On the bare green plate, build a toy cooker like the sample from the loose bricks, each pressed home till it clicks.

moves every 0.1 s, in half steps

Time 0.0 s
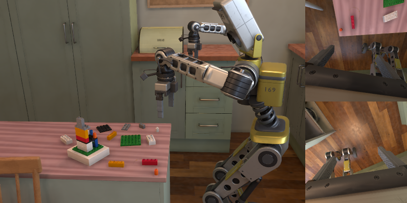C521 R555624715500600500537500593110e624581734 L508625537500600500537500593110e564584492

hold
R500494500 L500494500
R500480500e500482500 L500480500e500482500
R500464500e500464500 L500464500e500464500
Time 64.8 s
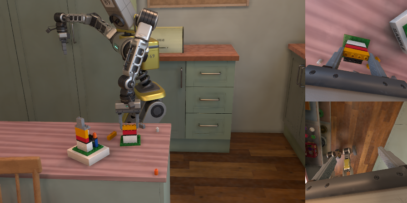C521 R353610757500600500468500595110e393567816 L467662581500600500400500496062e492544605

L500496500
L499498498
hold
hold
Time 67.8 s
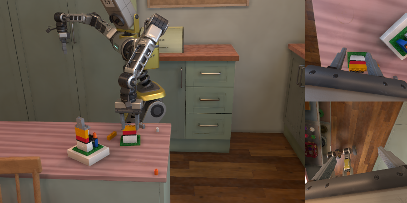C521 R353610757500600500468500595110e393567816 L471655558500600500402500519042e502550603

L531502404500534500500
L536502406499536498493
L542502410497536499500
L548502412498534501500
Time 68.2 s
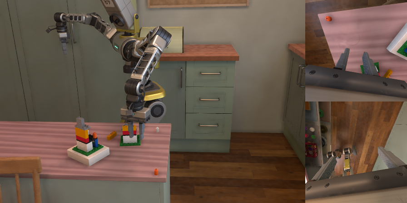C521 R353610757500600500468500595110e393567816 L479655538500600500410500544035e504563597

L554504416500534500500
L557506419499532498500
L557510428497528499500
L552512436497522499500
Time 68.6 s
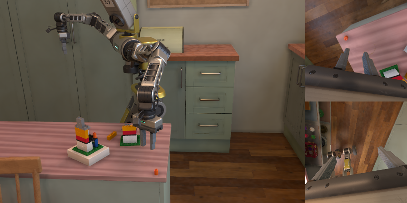C521 R353610757500600500468500595110e393567816 L492657522500600501422499563035e503578590

L544516451497516499500
L532522470497512499500
L517518484
L506508493
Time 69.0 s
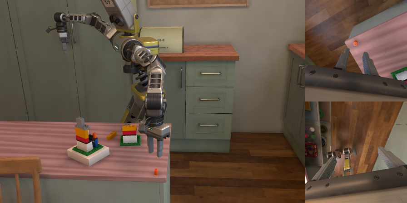C521 R353610757500600500468500595110e393567816 L497660516500600500427500568035e497591587

L501502497500500500500
L502500499
hold
hold
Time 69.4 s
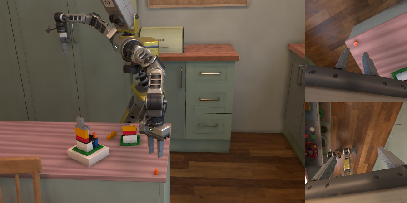C521 R353610757500600500468500595110e393567816 L498661516500600500427500568035e497592587

R500504500 L500504500
R500518500e500518500 L500518500e500516500
R500536500e500536500 L500534500e500534500
R500544500e500544500 L500544500e500542500
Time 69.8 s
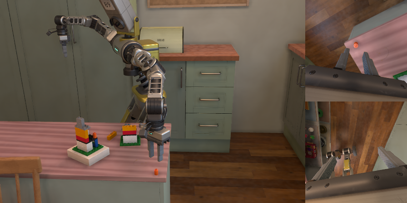C521 R353616757500600500468500595110e393571816 L497666516500600500427500568035e497596587

R500544500e500542500 L500544500e500542500
R500538500e500540500 L500538500e500540500
R500524500e500530500 L500524500e500528500
L500508500
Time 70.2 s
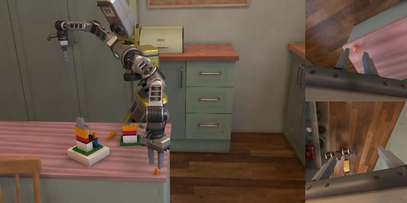C521 R353622757500600500468500595110e393579816 L498673516500600500427500568035e497605587

hold
hold
R500502500
hold
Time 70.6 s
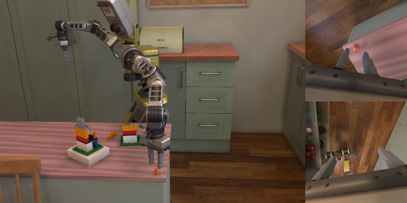C521 R353622757500600500468500595110e393579816 L498673516500600500427500568035e497604587

L500504500
L500512500
L500520500
L500530500499500498500
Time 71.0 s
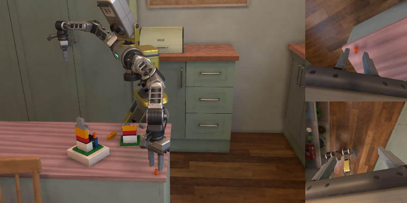C521 R353622757500600500468500595110e393579816 L498676516500600500427500568035e496606587

L500534500
L500526500
L500516500
hold
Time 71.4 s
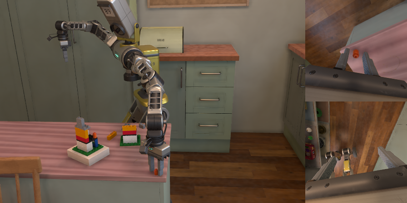C521 R353622757500600500468500595110e393579816 L498681516501600500427501568035e495610587

hold
hold
L500500500500500500465
hold
hold
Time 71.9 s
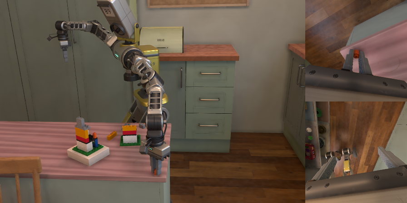C521 R353622757500600500468500595110e393579816 L498681516501600500427501568014e495610587

hold
L498496501500502500500
L497482503
L489470509500504500500
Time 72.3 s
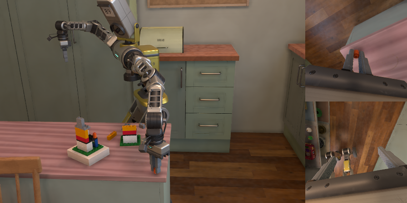C521 R353622757500600500468500595110e393579816 L497680516501600500428501569014e496607587

L476466524501508502500
L467468537501512502500
L458468548500514500500
L444468561500518500500
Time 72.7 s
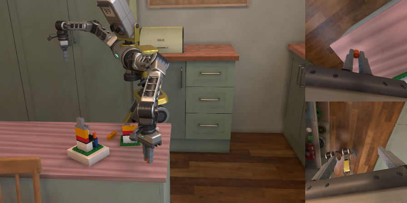C521 R353622757500600500468500595110e393579816 L489671525501600499435501576014e501590590

L438468570503522501500
L434470572503526501500
L432472573503528501500
L432472573501528502500e497450523
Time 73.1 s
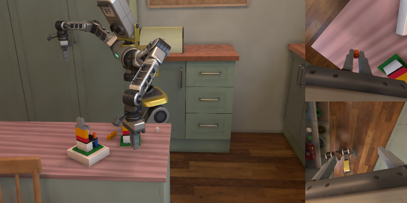C521 R353622757500600500468500595110e393579816 L476665539500600500449500586014e504576596

L434472572500528500500
L434472572502528499500
L433472570503528501500
L435472569501528502500
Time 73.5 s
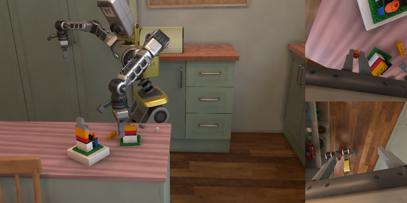C521 R353622757500600500468500595110e393579816 L459658557500600500471500596014e502567601

L434472572500526500500e489474514
L434474572502524499500e483476510
L435478569502524499500e480482505
L434484568501522502500e480488500
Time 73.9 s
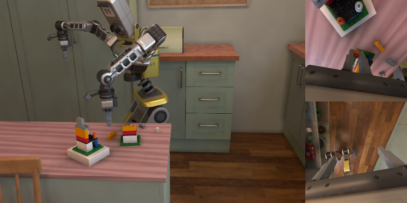C521 R353622757500600500468500595110e393579816 L446653571501600500488500599014e499562603

L443492559501516502500e479494497
L463506539501510502500
L481512520
hold
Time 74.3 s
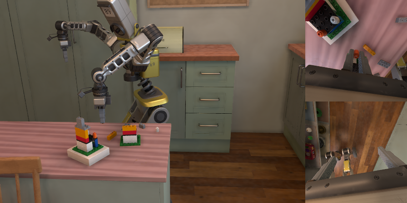C521 R353622757500600500468500595110e393579816 L437654580500600500496500600014e495561602

hold
L500500500
hold
B500500503
B500500510
B500500515
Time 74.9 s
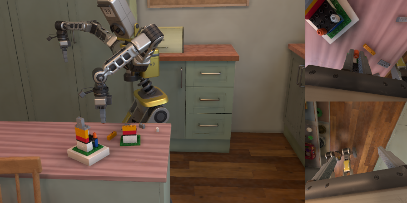C521 R352622756500600500467500594110e392579815 L439654580500600500495500600014e496561602

B500500511
B494500503
B482500497
B467500495
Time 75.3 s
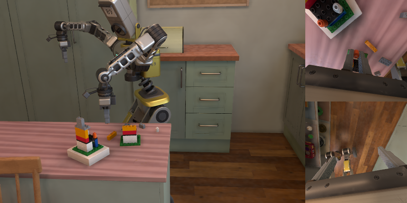C521 R354623755500600500465500594110e393579814 L444654580500600500493500600014e501561604

B454500494
B447500493
B446501493
B450501494
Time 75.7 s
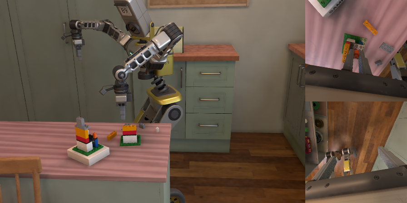C521 R376622765500600500467500594110e416579823 L462654589500600500495500600014e520561611

B459500495
B473500497
B489500499
hold
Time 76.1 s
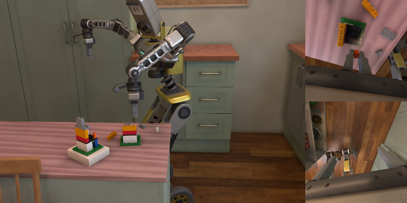C521 R389622770500600500468500595110e429580829 L474654593499600500496500600014e531561615

hold
hold
hold
hold
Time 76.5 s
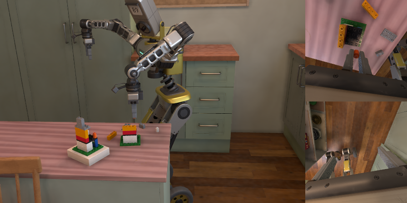C521 R388622770500600500468500595110e429579828 L473654593500600500496500600014e531561614

hold
L500510500
L500524500
L500544500
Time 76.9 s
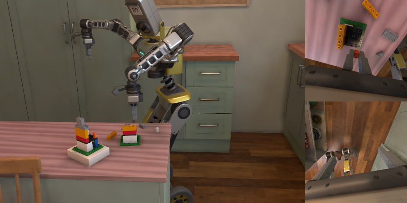C521 R388622770500600500468500595110e429579828 L473657593500600500496500600014e530562613

L501556502
L501548502
L500532500
L500514500
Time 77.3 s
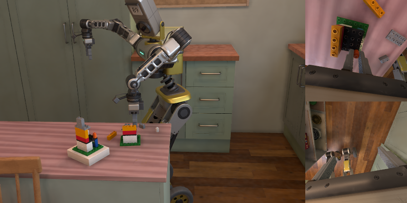C521 R388622770500600500468500595110e429579828 L473667593500600500496500600014e527567609

hold
hold
L500500500
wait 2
L499500498
hold
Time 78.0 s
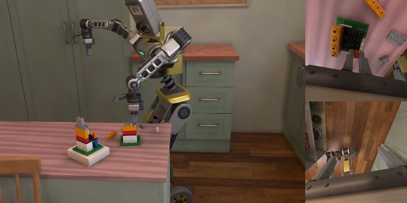C521 R388622770500600500468500595110e429579828 L473667593500600500496500600014e527567609

hold
hold
L498502501
hold
L497502499499500498500
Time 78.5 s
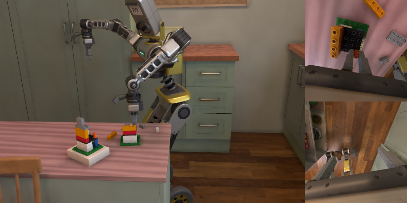C521 R388622770500600500468500595110e429579828 L472667593500600500496500600014e527567609

Le491496500
L500500500
hold
hold
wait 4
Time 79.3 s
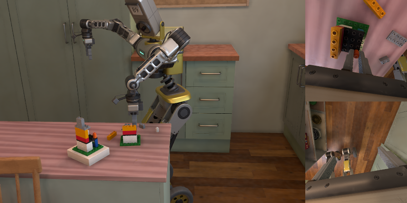C521 R388622770500600500468500595110e429579828 L472667593501600500496500600014e526567609

L502498499501500502500
hold
L501500502
hold
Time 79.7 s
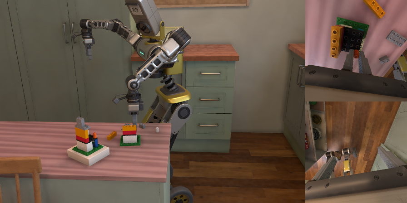C521 R388622770500600500468500595110e429579828 L473667593500600500496500600014e527567609

hold
hold
L500504500
L500508500
L500514500
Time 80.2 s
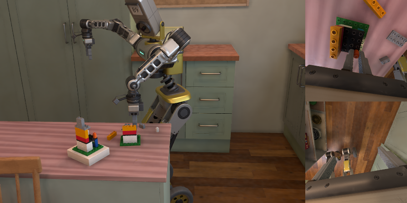C521 R388622770500600500468500595110e429579828 L473668593500600500496500600014e526567609

L500518500
L500514500
hold
hold
L500508500
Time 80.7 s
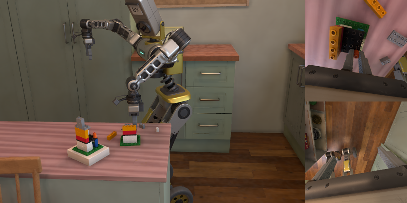C521 R388622770500600500468500595110e429579828 L473668593500600500496500600014e526568609

L500502500502500499510
L500502500502500499509
L500498500
L500486500
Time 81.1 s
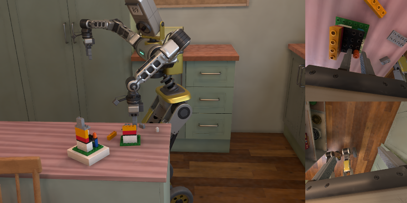C521 R388622770500600500468500595110e429579828 L473668593500600501496499600023e526568608

L501472502
L510464508
L523464516500498500508
L545484530500496500500e525464535
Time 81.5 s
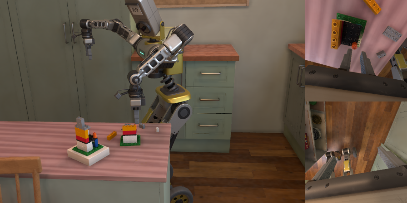C521 R388622770500600500468500595110e429579828 L475662595500600500496500600023e530563613

L566506542500496500512e527462540
L574518550500494500500
L574522550500494500500
L569530545500494500500
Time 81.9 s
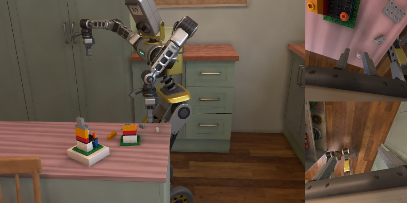C521 R388622770500600500468500595110e429579828 L492665606500600500491500600035e536556621

L560538539
L536538525501498497500
L514530511
L503518503
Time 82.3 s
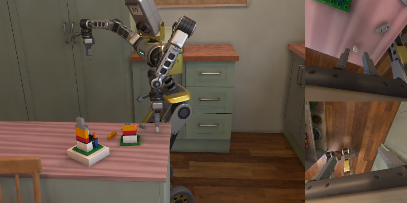C521 R388622770500600500468500595110e429579828 L499673611500600500489500599035e534555621

Le490498498
L500500500
hold
hold
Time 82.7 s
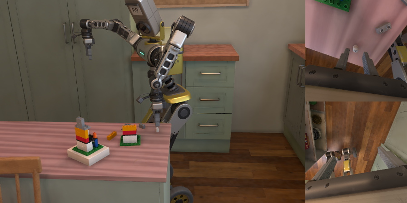C521 R388622770500600500468500595110e429580828 L499673611500600500489500599035e533555621

L502508499
L501518497
L501528497
L500532500
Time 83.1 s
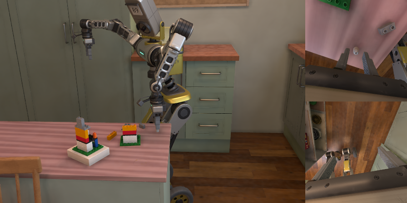C521 R388622770500600500468500595110e429580828 L499678611501600500489500599035e531557618

L500528500
L500518500
L500508500499500503500
hold
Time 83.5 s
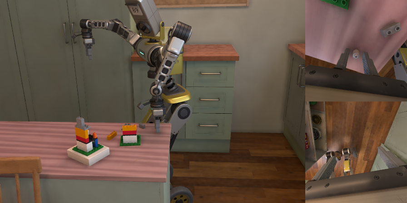C521 R388622770500600500468500595110e429580828 L499681611500600500489500599035e529560615

L500500500500500500500
hold
L500500500500500500465
hold
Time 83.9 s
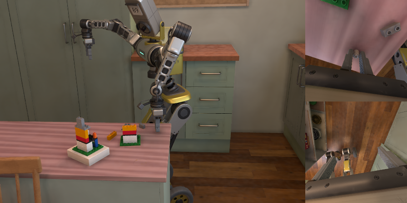C521 R388622770500600500468500595110e429580828 L499681611500600500489500599018e529560615

hold
hold
L500498500
L498486501
L492472502
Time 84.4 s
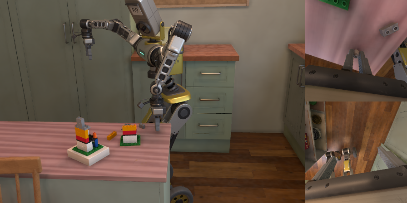C521 R388622770500600500468500595110e429580828 L499679611500600500489500599014e529559616

L466460502
L439452502500502500500
L422454498499504498500
L415458488500504500500e484510485
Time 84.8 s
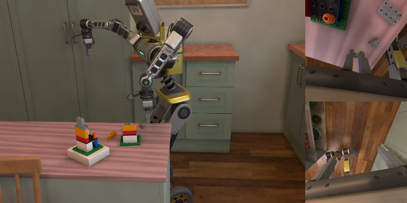C521 R388622770500600500468500595110e429580828 L485669611501600500491501600014e530557618

L417462477e481518478
L420464464500504500500e479524474
L425468451500504500500e477528473
L433474441501504502500e474530472
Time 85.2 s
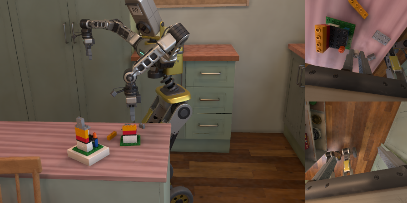C521 R388622770500600500468500595110e429580828 L468661601501600500494500600014e525562612

L446496441
L461518450498502501500
L480530470
L492530488
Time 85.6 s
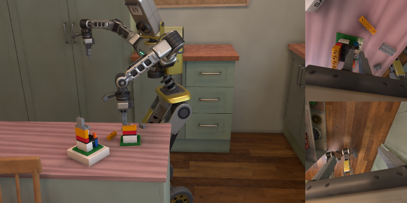C521 R388622770500600500468500595110e429579828 L461664593500600500495500600014e519569606

L499520498
hold
hold
hold
L500504500
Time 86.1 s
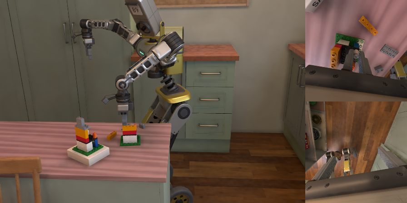C521 R388622770500600500468500595110e429579828 L461666593500600500495500600014e519570606

L500508500
L500514500
L500518500
L500514500
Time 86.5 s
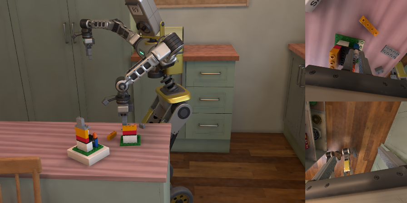C521 R388622770500600500468500595110e429579828 L461668593500600499495501600014e518571605

hold
hold
L500508500
L500502500502500499510
L500502500502500499509
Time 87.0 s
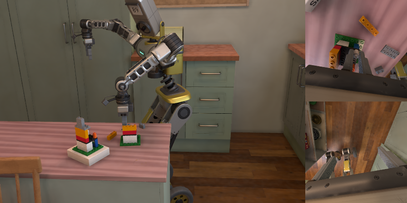C521 R388623770500600500468500595110e429579828 L461668593501600500495500600014e518572605

hold
hold
hold
hold
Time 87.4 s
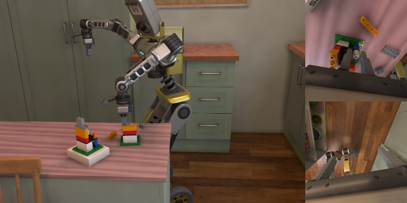C521 R388622770500600500468500595110e429579828 L460668593500600500495500600023e518572605

L500496500
L500484500e502486508
L498472501500502500514
L488470503498508501500
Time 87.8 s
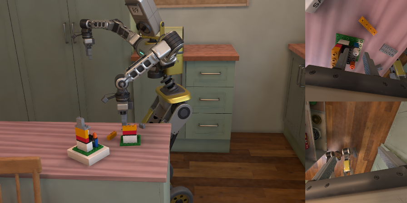C521 R388622770500600500468500595110e429580828 L460665593500600500496500600038e518570606

L475478507500516500525
L463494510500524500500
L455506512500530500519
L453512513500534500500
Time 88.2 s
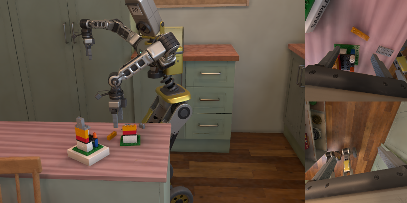C521 R388622770500600500468500595110e429580828 L453663595500600500513500599082e514571605

L455516512500534500500
L463526510501534502500
L471536509501532502500
L483536506500522500500
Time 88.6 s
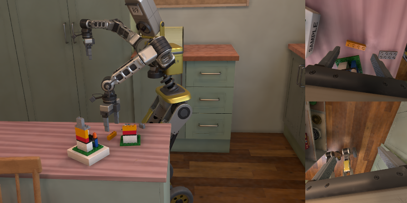C521 R388622770500600500468500595110e429580828 L444670597500600500540500592082e505575604

L492530502500512500500
L498516501
hold
L500500500
hold
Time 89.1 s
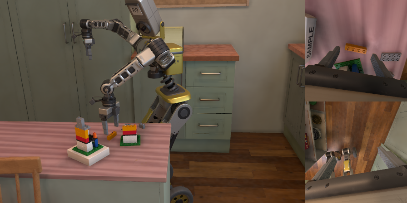C521 R388622770500600500468500595110e429580828 L443673597500600500543500590082e502577603

L500504500
L502518499e489502501
L499532498
L499536498
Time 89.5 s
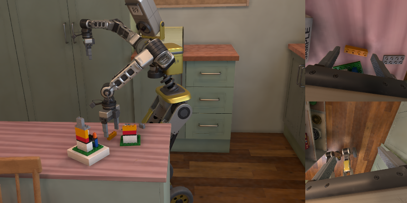C521 R388622770500600500468500595110e429579828 L443677597500600500543500590082e500577603

L500532500
L500518500
hold
L500500500
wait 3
